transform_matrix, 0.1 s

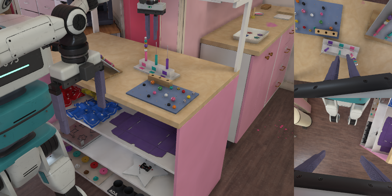R 371 37 235, 0 0 -100, 0 100 0, 128. L 131 752 200, 0 1 -100, -98 -21 0, 25. Base. Camera 853 -380 665, -47 71 -52, 84 55 -1
right matrix: -1.000 0.000 0.000 0.371 0.000 1.000 0.000 0.037 0.000 0.000 -1.000 0.235; gripper: 0.128
left matrix: 0.214 -0.977 -0.002 0.131 -0.977 -0.214 0.005 0.752 -0.005 0.001 -1.000 0.200; gripper: 0.025
base: 0.000 0.000 0.000

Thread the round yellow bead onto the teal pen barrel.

right matrix: -1.000 0.001 0.000 0.371 0.001 1.000 0.000 0.037 0.000 0.000 -1.000 0.235
left matrix: 0.188 -0.982 -0.002 0.178 -0.982 -0.188 0.005 0.729 -0.005 0.001 -1.000 0.184
